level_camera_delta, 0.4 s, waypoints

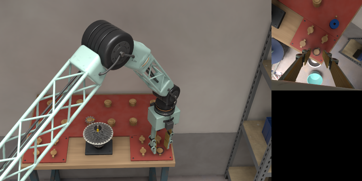R 151 1297 1110, 0 100 0, 90 0 44, 57. Base. Camera 1343, 2 65 76, 100 -3 0

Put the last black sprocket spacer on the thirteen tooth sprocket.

R500512500500500500500
